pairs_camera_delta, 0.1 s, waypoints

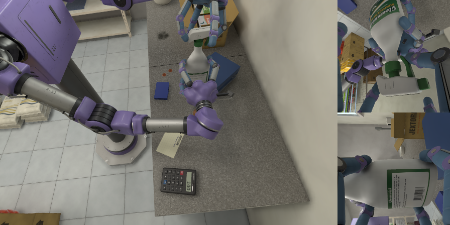R 117 -178 759, -6 -83 56, -63 47 62, 132, tips 0 -72 180, 82 -3 179, -3 79 179, -69 -1 179. L 104 -256 625, -17 90 39, 96 7 25, 70, tips 0 45 178, 121 0 174, -1 -44 176, -119 0 175. Camera 803, -9 -50 -86

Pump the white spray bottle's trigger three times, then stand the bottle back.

R: position x=+0 y=+0 z=-1 rotation rx=+0.1 ry=+0.0 rz=+0.5 grip=-15 thumb thumb_x=+0 thumb_y=+10 thumb_z=-1 index index_x=-38 index_y=+9 index_z=-4 middle middle_x=+5 middle_y=-36 middle_z=-4 ring ring_x=+23 ring_y=+2 ring_z=-3 | L: position x=+2 y=-1 z=-2 rotation rx=+0.0 ry=+0.7 rz=-0.4 grip=+6 thumb thumb_x=+0 thumb_y=+4 thumb_z=+0 index index_x=+3 index_y=+0 index_z=-2 middle middle_x=+0 middle_y=-4 middle_z=+0 ring ring_x=-4 ring_y=+0 ring_z=-2
